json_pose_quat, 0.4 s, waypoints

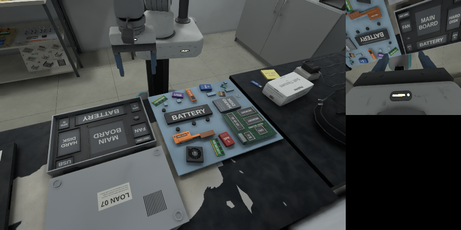R 494 -113 228, 0 0 -100, 2 -100 0, 83. Base. Camera 941 -92 536, -64 13 -76, 17 99 3
{"arm": {"position": [0.494, -0.113, 0.228], "rotation": [0.002, 1.000, 0.008, -0.001], "gripper": 0.083}, "base": [0.000, 0.000, 0.000]}

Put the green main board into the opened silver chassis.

{"arm": {"position": [0.564, 0.026, 0.227], "rotation": [0.001, 0.999, 0.037, 0.001], "gripper": 0.025}, "base": [-0.001, 0.000, 0.000]}
